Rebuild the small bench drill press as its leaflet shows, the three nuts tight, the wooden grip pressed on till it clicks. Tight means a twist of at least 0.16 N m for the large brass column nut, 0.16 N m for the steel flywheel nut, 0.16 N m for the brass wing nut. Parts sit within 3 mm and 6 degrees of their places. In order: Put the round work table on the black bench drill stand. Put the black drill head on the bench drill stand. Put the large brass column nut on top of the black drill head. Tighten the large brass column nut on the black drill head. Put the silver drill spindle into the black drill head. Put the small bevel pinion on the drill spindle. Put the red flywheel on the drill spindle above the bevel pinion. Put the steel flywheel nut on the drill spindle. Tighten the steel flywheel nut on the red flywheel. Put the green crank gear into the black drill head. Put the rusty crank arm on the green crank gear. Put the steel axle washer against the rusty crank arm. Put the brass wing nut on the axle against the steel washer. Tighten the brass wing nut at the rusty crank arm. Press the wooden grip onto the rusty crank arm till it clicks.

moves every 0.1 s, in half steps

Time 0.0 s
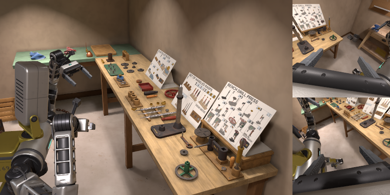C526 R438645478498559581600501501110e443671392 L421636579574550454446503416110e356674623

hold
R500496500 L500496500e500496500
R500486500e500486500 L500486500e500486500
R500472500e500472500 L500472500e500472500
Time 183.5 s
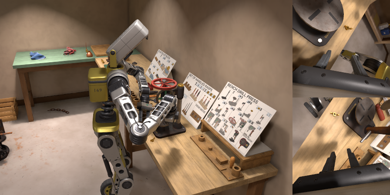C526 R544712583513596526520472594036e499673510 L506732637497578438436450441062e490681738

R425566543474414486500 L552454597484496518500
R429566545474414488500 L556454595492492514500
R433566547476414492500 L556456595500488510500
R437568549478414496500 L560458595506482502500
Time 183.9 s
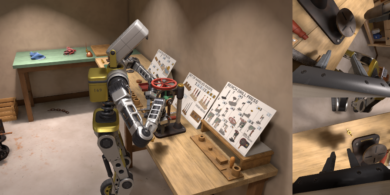C526 R529726594507599514455490589036e503683517 L518722658495575434446443439062e479666750

R445566549480414498500 L564460597518472492500
R453564545480414500500 L570462599530462481500
R463558537482422500500e537520549 L570464597540456473500
R476550522486436502500e543494535 L566468591547450463500
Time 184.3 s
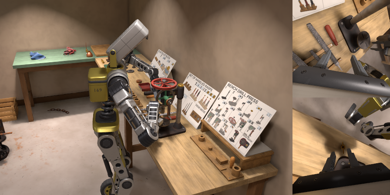C526 R519740603502600502412501547036e510691529 L533714680525587457460469414062e470657755

R488534510492456504500e534486519 L555472579547450459500
Re516492506 L541476561541458461500
R500502502500496500500 L527482540528472472500
R500500500500500500500 L510492516512488488500
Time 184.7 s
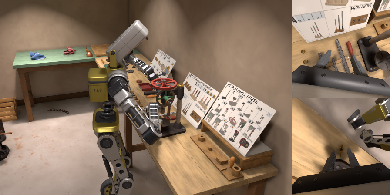C526 R519743603501600499406501534036e515689532 L541709691554584490482500402062e469656755

hold
L500502498500500500500
hold
hold
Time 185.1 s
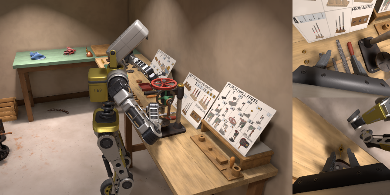C526 R518743603500600500406500535036e514689532 L541709691554584490482500402062e469656755

hold
L500500500
hold
hold
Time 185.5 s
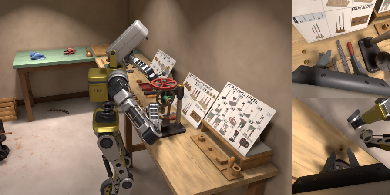C526 R518743603500600500406500535036e514689532 L541709691554584490482500402062e469656755

hold
hold
hold
hold
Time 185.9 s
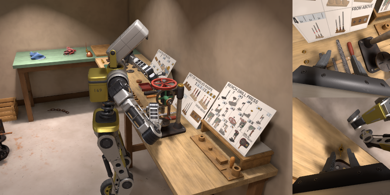C526 R518743603500600500406500535036e514689532 L541709691554584490482500402062e469656755

hold
hold
hold
R500512500
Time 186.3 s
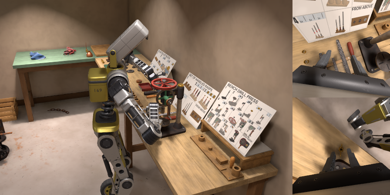C526 R518743603500600500406500535036e514689532 L541709691554584490482500402062e469656755

R500524498
R500530498
R500528500
R500518500
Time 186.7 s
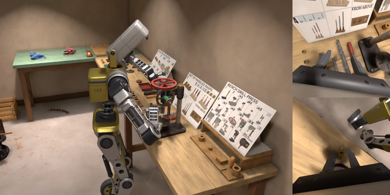C526 R518749603500600499406500535036e513691532 L541709691554584490482500402062e469656755

R500508500502498500464
hold
R500500500500500500500
hold
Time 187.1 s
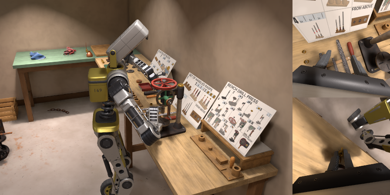C526 R518750603500600500406500534017e513691531 L541709691554584490482500402062e469656755

hold
hold
hold
hold
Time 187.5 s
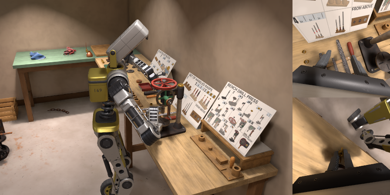C526 R519750603500600500406500534017e513691531 L541709691554584490482500402062e469656755

hold
hold
hold
hold
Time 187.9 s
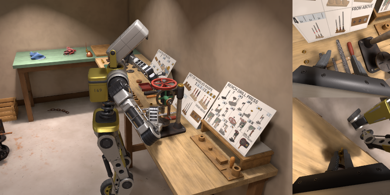C526 R519750603500600500406500534017e513691531 L541709691554584490482500402062e469656755

hold
R500496500
R500482500
R500464500502502500500
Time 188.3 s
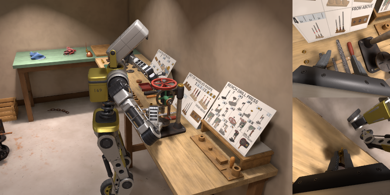C526 R518747603500600500406500534017e513690531 L541709691554584490482500402062e469656755

R500444500516514506500
R502428500530528515500
R510414494544538525500
R518402490553546533500
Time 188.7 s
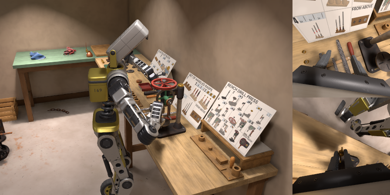C526 R520730602490596527418477552017e509682520 L541709691554584490482500402062e469656755

R528394484557548541500
R538394481555546547500
R550396479553542553500
R558396481553540557500
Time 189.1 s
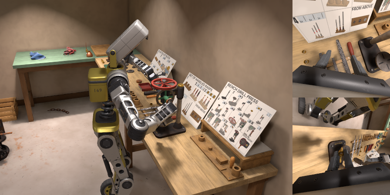C526 R528707598475570567454430555017e497666506 L541709691554584490482500402062e469656755

R564400485551536561500e488504496
R566406489549528563500
R562414499547520567500
R556424509545516567500
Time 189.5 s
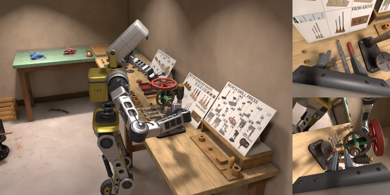C526 R542687597467526591505405529017e498669508 L541709691554584490482500402062e469656755

R538446521539510559500
R518468528529504546500
R506486520516502526500
hold
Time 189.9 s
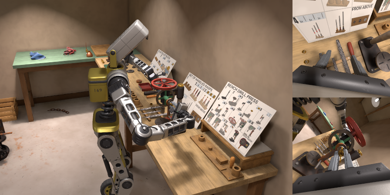C526 R546681601466500594532406511017e502677513 L541709691554584490482500402062e469656755

hold
hold
hold
hold
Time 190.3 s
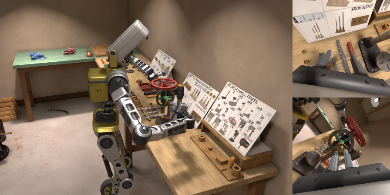C526 R546681601466500594532406511017e502677513 L541709691554584490482500402062e469656755

hold
R498500506
R496500514500498500500
R496500516
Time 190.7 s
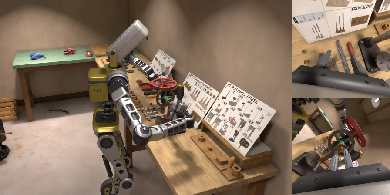C526 R545681603465500594532406512017e502678514 L541709691554584490482500402062e469656755

R496500512
R498500506
hold
hold
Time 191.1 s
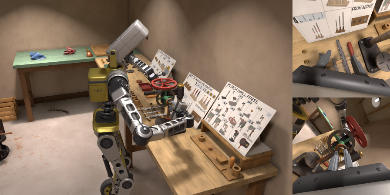C526 R545681604465500594532406512017e503678514 L541709691554584490482500402062e469656755

R500500500
hold
hold
R498500506
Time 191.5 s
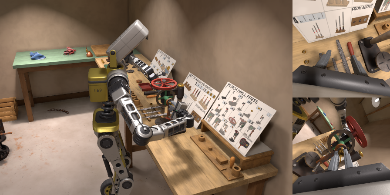C526 R545681604466500594532406512017e503678514 L541709691554584490482500402062e469656755

R496500510
R496500508
R498500504496500506500
R500500502483500544500
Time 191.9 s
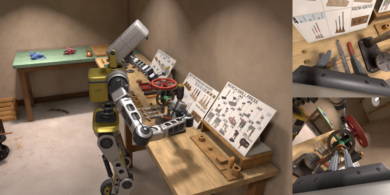C526 R544681605466500594538408514017e503678514 L541709691554584490482500402062e469656755

R500500502467500585500e508474492
R500500502462500603500
R500500502460500607500
R500500502460500609500
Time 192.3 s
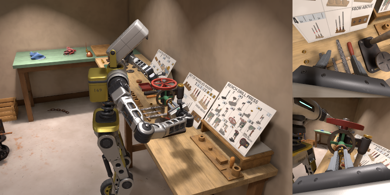C526 R544681605465500594589467533017e505674513 L541709691554584490482500402062e469656755

R500500502460502607500
R500500502460502607500
R500500502460500607500e508476496
R502500502460500607500
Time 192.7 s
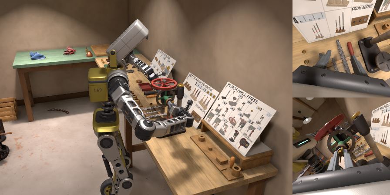C526 R544681605465500594581551530017e506669512 L541709691554584490482500402062e469656755

R502500502460502607500
R502500502458502607500
R502502502458500607500
R502502502460502607500
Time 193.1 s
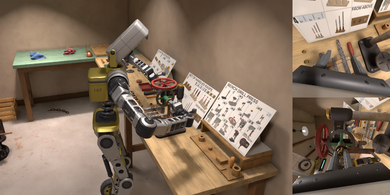C526 R544681605465500594516599506017e507666511 L541709691554584490482500402062e469656755

R502502502460502607500e508478498
R502502502458500607500
R502502502458500607500
R502502502458502607500
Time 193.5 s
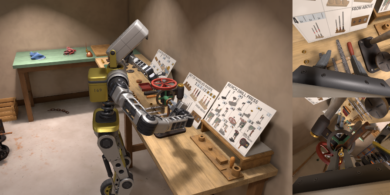C526 R544680605465499594440577478017e508662511 L541709691554584490482500402062e469656755

R502502502458502607500
R502502502458500607500
R502502502460500607500
R502502502460500607500
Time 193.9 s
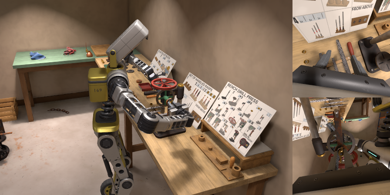C526 R544680605465500594406501465017e509659511 L541709691554584490482500402062e469656755

R500502502458500607500e508480502
R500502502458500607500
R500502500460500607500
R500502500460502607500
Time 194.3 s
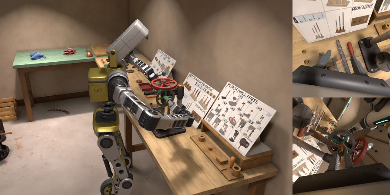C526 R544680605465500594439425477017e511655511 L541709692554584490482500402062e469656755

R500502500460502607500
R500502500460500607500
R500502500462500601500e506480502
R500502500475500562500
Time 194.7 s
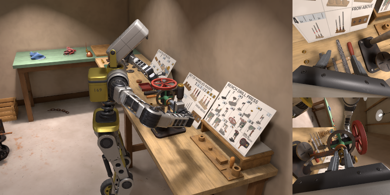C526 R544681605466500594508400503017e512652512 L541709691554584490482500402062e469656755

R500502500490500522500
hold
hold
hold
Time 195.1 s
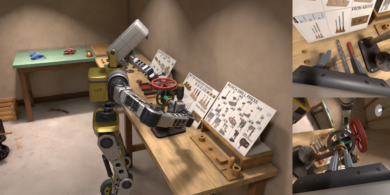C526 R544681605466500594512401504017e512652512 L541709691554584490482500402062e469656755

R500502500500500498538
hold
hold
R500498500
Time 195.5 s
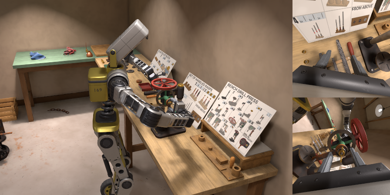C526 R544681605466500594512401504055e512652512 L541709691554584490482500402062e469656755

R500498500500500498500
R500500500511500468500
R500500500529500423500
R500500500536500399500
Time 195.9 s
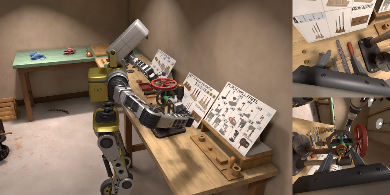C526 R544681605466500594474404491055e512653512 L541709691554584490482500402062e469656755

R500500500538500393500
R500498500540498393500
R500500500540498393500e498510500
R500500500540500391500
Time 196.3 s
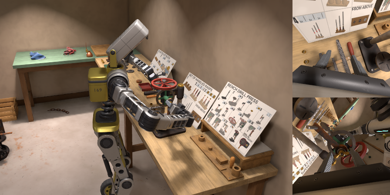C526 R544681605465500594415458468055e511656511 L541709691554584490482500402062e469656755

R500500500540500391500
R500500500538500393500
R500500500538500393500
R500500500540500393500
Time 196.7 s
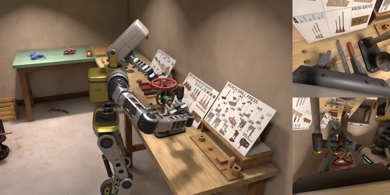C526 R544681605466501594415543469055e509660511 L541709691554584490482500402062e469656755

R500500500540500391500e496512500
R500500500540500391500
R500500500540500393500
R500500500540500393500
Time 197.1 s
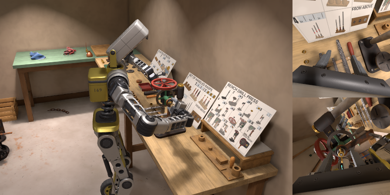C526 R544681605466500594476597491055e508663511 L541709691554584490482500402062e469656755

R500500500538500391500
R500500500538500393500e498510502
R500500500540498393500
R500500500540498393500
